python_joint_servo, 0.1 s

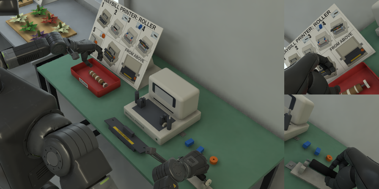R joints -20 51 -7 121 0 -45 63, 395 -357 58, 33 2 -94, 92 -24 31, 7, tips 15 31 124, 15 62 125, 6 45 63, -10 43 56, -22 41 51. L joints 40 44 -42 86 42 -41 17, 608 267 122, 29 -8 -95, -92 24 -30, 35, tips 15 -22 125, 23 -71 125, 6 -71 125, -10 -40 66, -22 -39 60. Torso joints 364. Base. Camera -303 -647 1052, 61 44 -66, 58 -81 -1
right.servo_j([-0.349, 0.897, -0.120, 2.104, 0.001, -0.791, 1.104])
right.gripper.move(0.007)
right.move_thumb(0.015, 0.031, 0.124)
right.move_index(0.015, 0.062, 0.125)
right.move_middle(0.006, 0.045, 0.063)
right.move_ring(-0.010, 0.043, 0.056)
right.move_little(-0.022, 0.041, 0.051)
left.servo_j([0.696, 0.767, -0.740, 1.503, 0.733, -0.711, 0.298])
left.gripper.move(0.035)
left.move_thumb(0.015, -0.022, 0.125)
left.move_index(0.023, -0.071, 0.125)
left.move_middle(0.006, -0.071, 0.125)
left.move_ring(-0.010, -0.040, 0.066)
left.move_little(-0.022, -0.039, 0.060)
torso.move(0.364)
base.move(0.000, 0.000, 0.000)

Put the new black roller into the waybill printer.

right.servo_j([-0.350, 0.904, -0.115, 2.115, 0.008, -0.799, 1.105])
right.gripper.move(0.000)
right.move_thumb(0.017, 0.050, 0.117)
right.move_index(0.018, 0.042, 0.117)
right.move_middle(0.006, 0.044, 0.063)
right.move_little(-0.021, 0.041, 0.052)
left.servo_j([0.687, 0.771, -0.736, 1.522, 0.721, -0.718, 0.313])
left.gripper.move(0.034)
left.move_index(0.023, -0.072, 0.125)
left.move_ring(-0.010, -0.041, 0.065)
left.move_little(-0.021, -0.039, 0.060)
